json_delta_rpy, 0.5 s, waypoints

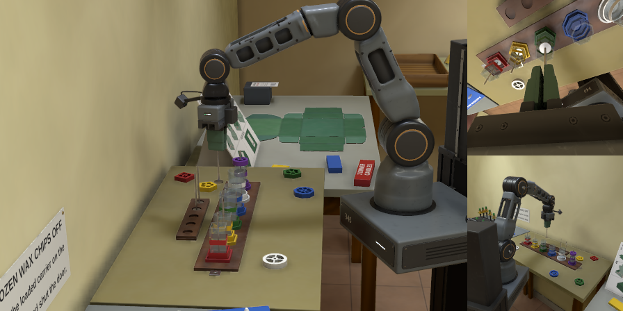R 488 -121 211, 0 0 -100, -63 -78 0, 3. Base. Camera 955 1569 758, -27 -91 -31, -95 30 -3

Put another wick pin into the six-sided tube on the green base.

{"arm": {"position": {"x": -15.8, "y": 20.4, "z": -8.4}, "rotation": {"roll": 0.0, "pitch": 0.0, "yaw": 0.5}, "grip": 0.00}}
